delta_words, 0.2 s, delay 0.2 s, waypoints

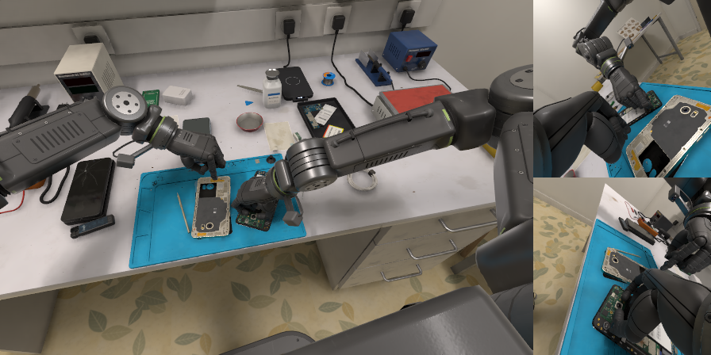R -28 487 271, -1 100 -6, -96 0 30, 8, tips 14 25 90, 15 54 92, 6 36 61, -8 34 52, -18 33 47. L -111 429 336, 27 96 -4, -95 28 12, 0, tips 17 -37 67, 15 -39 104, 5 -36 62, -8 -34 55, -18 -32 50. Base. Head -17 52. Camera 492, 0 79 61, 100 0 0

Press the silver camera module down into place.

R right 12 up 6 near 4 tipnear 1 tipright 4 open 1t501500500i500500500m500500501r500500503l500500501 L right 0 tipaway 0t500500500i500499501m500500500r500500500l499500502 B500500500 E499500
